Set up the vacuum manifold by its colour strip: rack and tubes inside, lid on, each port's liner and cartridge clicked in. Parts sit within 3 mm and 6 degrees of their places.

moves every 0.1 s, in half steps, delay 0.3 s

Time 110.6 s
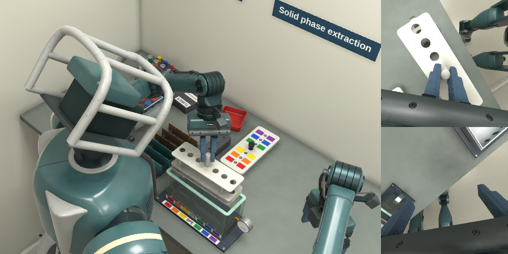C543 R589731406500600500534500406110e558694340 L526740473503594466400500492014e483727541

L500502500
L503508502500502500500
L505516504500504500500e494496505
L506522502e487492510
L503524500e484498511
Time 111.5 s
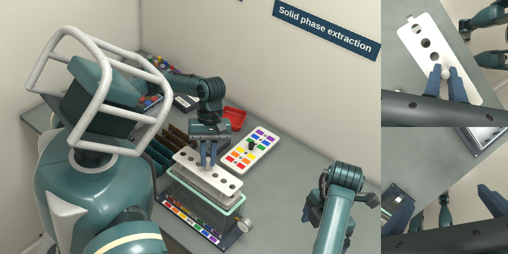C543 R589731406500600500534500406110e558694340 L527746473502594466400500493014e481727542

L500566500
L500566500
L500564500
L500564500e479534494
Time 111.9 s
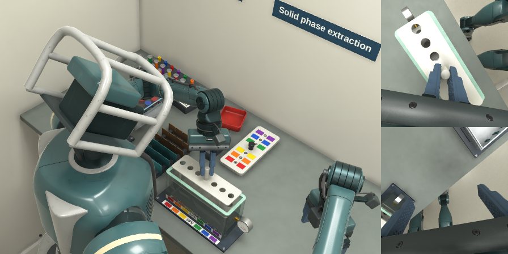C543 R589732406500600500534500406110e558694340 L527756473502594466400499493014e478730543

L500552500e483532492
L500538500
L500518500
L500506500
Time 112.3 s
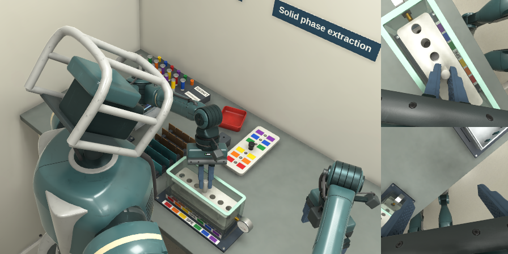C543 R589731406500600500534500406110e558694340 L527770473502594466400499493014e474737542

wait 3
L497500500
L497502500
L499504502500500500520
L500504500
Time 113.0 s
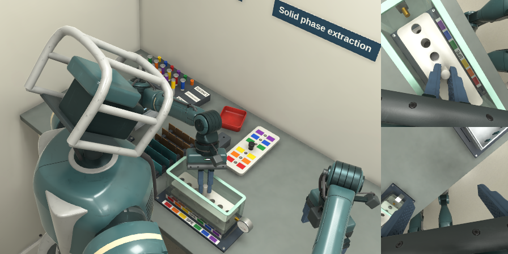C543 R589732406500600500534500406110e558694340 L527774473502594466400500493014e472739541

hold
hold
hold
hold
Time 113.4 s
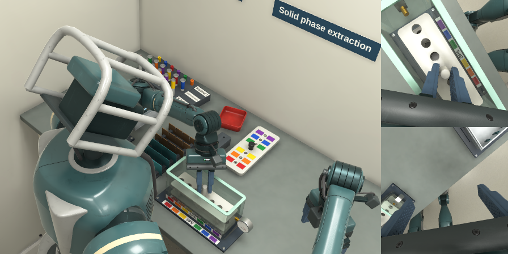C543 R589731406500600500534500406110e558694340 L527774473502594466400500493023e472740541

L500498500
L500488500
L500472500
L500452500
L500438500
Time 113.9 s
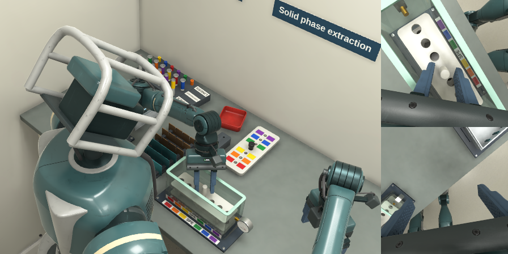C543 R589731406500600500534500406110e558694340 L526774473502594466400499493034e472740541

L500444500
L500462500
L500482500
hold
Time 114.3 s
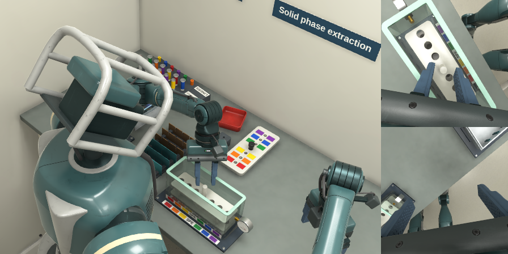C543 R589731406500600500534500406110e558694340 L527762473502594466400500493034e475735542

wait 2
B498503500
B495509499
B491516499
B488522498
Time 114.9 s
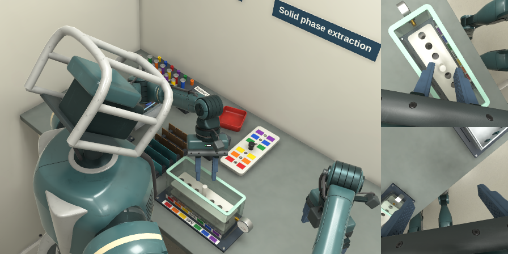C543 R589731406500600500534500406110e558694340 L527760473502594466400500493034e476734542

B485527498
B482531497
B480534497
B480536497
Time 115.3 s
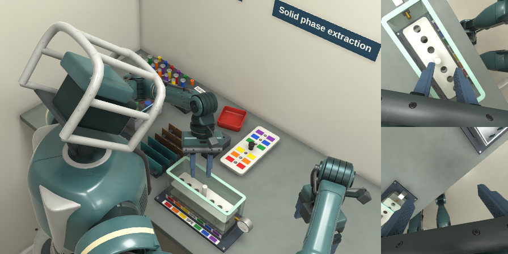C543 R584732410500600500533500406110e552694344 L522760477502594466400499494034e471734546

B480536497
L500500500 B481535497
B482532497
B484529498
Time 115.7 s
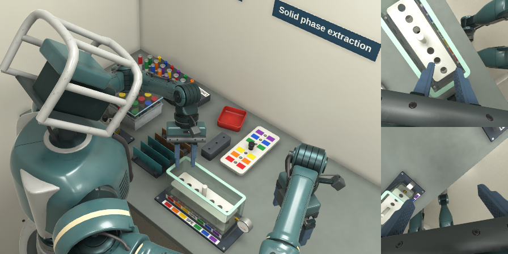C543 R572731419500600500533500405110e539694354 L510760487501594466400500495034e460734556

B486525498
B489520498
B492514499
B496508500
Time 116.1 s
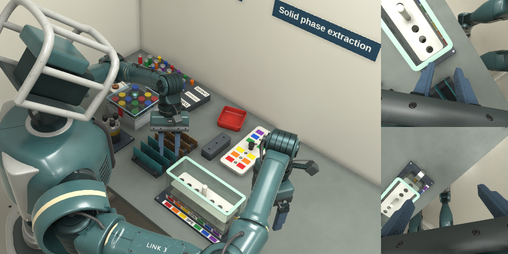C543 R559731429500600500532500405110e527694363 L498760497501594466400500495034e449734567

hold
hold
hold
hold
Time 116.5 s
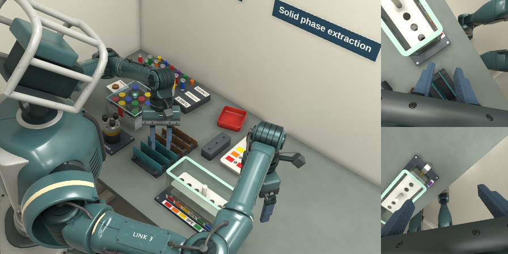C543 R554731434500600500532500405110e521694368 L493760502501594466400500496034e444734572

hold
hold
hold
R497500488 L497500515502498501496
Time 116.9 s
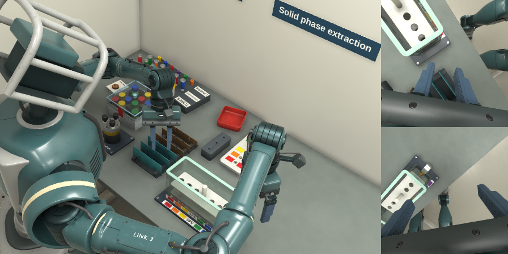C543 R554731433500600500532500405110e521694368 L493760502501594466400500496034e444734572

R491500471 L493500537502494501500
R484500447 L488500565504490501500
R477500425 L484498587506488502500
R474500410 L483498603508486503500
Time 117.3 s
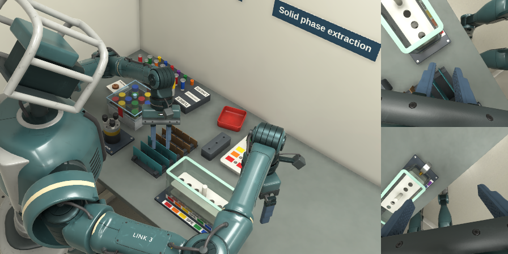C543 R553732431500600500532500405110e520695366 L492760506501594467400499494030e441734573

R471500406 L481498609508486503500
R470500405 L480500611509484504500
R470498405 L480500611509484504500
R472500409 L482498608508484503500
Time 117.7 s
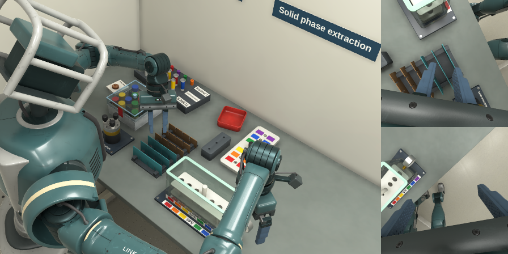C543 R548732413500600500532500405110e511697351 L489760526503596471401498484030e426728580

R476500414 L483498610508484503500
R482500436 L480498611508486503500
R489500460 L480498611509486504500
R496500482 L481500609509484504500
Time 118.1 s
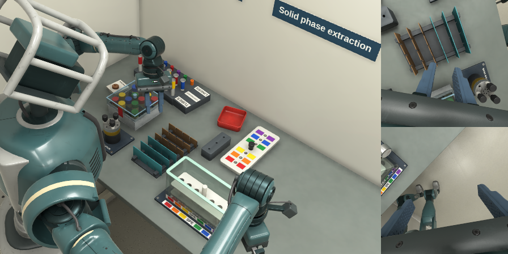C543 R543732396500600501532500405110e502700340 L485759546504597476404497474030e415722582

R499500494 L483500610508484503500
L481498609508484503500
L481498609508484503500
L481498609509484504500
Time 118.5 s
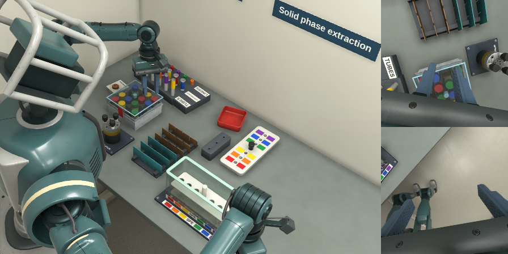C543 R541732388500600500532500405110e495701334 L480759569503598482407496463030e405716583

L481500609509486504500
L481498609509486501500
L482498608509484501500
L481498609509484504500
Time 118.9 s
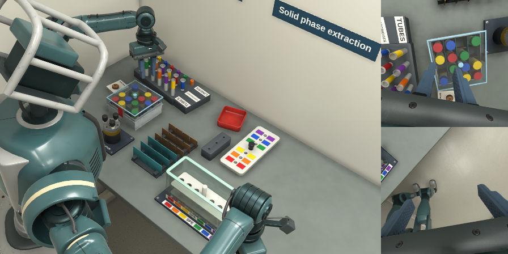C543 R541732388500600500532500405110e495701334 L476758593503599487412496452030e402713583

L483500610509484504500
L481500612508484503500e543506501
L483500610509484501500
L484506602510486503500
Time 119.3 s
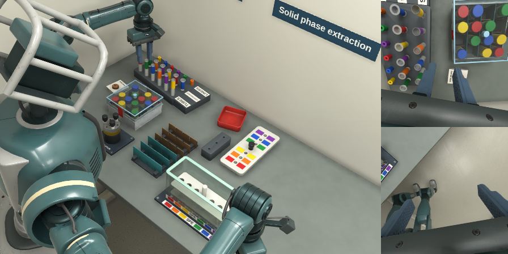C543 R541732389500600500532500405110e495701334 L471758619501600494419497441030e407715583

L487518584508488503500
L493528554505492503500
L499532526
L501522508
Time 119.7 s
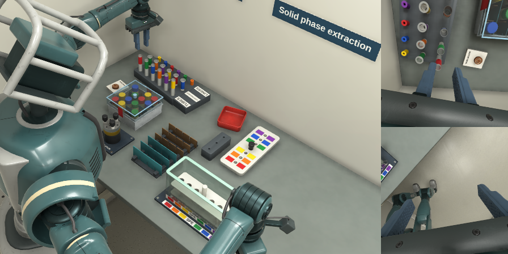C543 R541732389500600500532500405110e495701334 L466759639500600498426499433030e419716583

hold
hold
hold
L497514498
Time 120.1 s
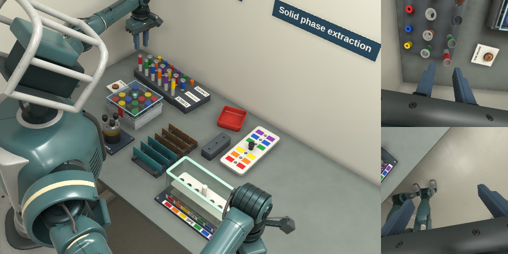C543 R541732389500600500532500405110e495701334 L466764643499600499427499432030e422717583

L493530495
L492544494501498498500
L495548497
L497546498
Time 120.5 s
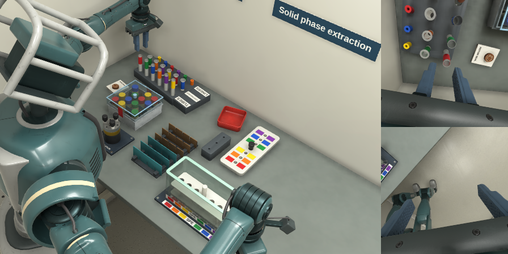C543 R541732388500600500532500405110e495701334 L465767642499600500427499432030e421718583

L500538500
L500522500
hold
hold
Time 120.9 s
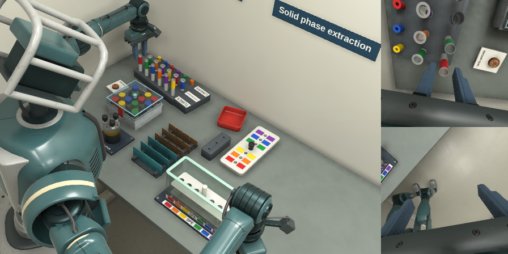C543 R541732389500600500532500405110e495701334 L465775642500600500427500431030e419721582

L500500500500500500482
L500500500
hold
hold
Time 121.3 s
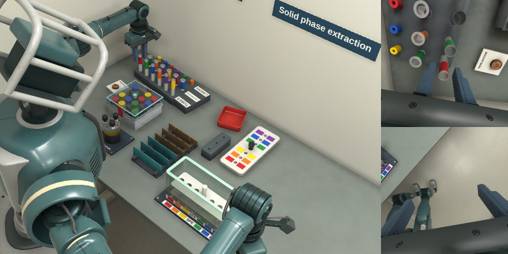C543 R541732389500600500532500405110e495701334 L464777642500600500427500431028e419722582

hold
L500500500500500500495
L500500500500500500495
Le499488504
Le498480506
Le499482504
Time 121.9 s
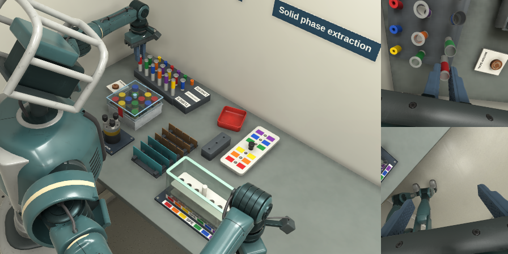C543 R541732389500600500532500405110e495701334 L465777642500600500427500431015e419722582

Le499482504
Le502480504
L500500500e501478506
L503500500e502474504
